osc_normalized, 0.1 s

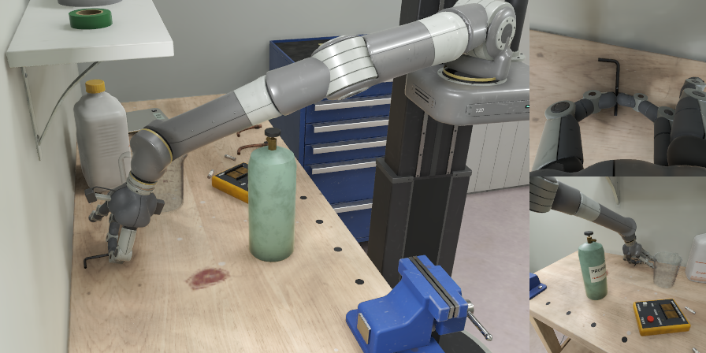R 110 -820 7, -6 -42 -91, -98 -14 12, 0, tips 0 -14 157, 30 114 166, 0 8 160, -30 119 162. Camera 1198 -700 737, -87 17 -46, 20 98 0

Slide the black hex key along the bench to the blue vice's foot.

[0.110, 0.057, 0.000, 0.000, 0.000, 0.000, 1.00, 0.000, 0.000, 0.000, 0.000, 0.000, 0.000, 0.000, 0.000, 0.000, 0.000, 0.000, 0.000]
